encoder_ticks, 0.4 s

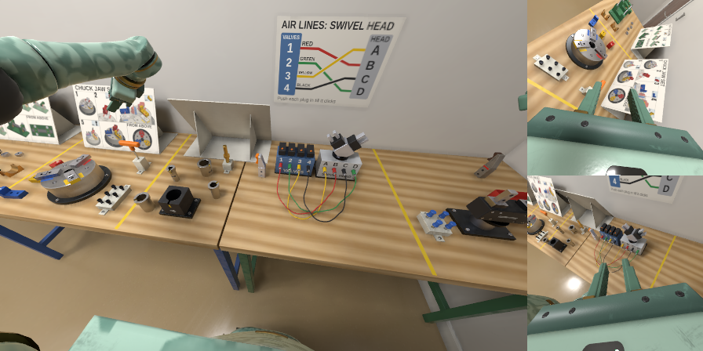R joints 136 85 -94 114 -90 85 -29, 429 -331 1337, 59 49 -64, 64 -77 0, 26. L joints 116 37 -125 56 -153 110 101, 603 551 1211, 8 81 -58, 83 27 49, 48. Torso joints 395. Base. Camera 128 12 1434, 70 10 -71, 14 -99 0
3594,3011,974,3348,1020,3014,1721,26,3368,2474,624,2682,302,3299,3192,48,395,0,0,2048

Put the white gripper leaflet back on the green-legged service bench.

3594,3015,973,3346,1022,3015,1715,26,3371,2472,622,2685,300,3303,3193,48,395,9,-24,1988
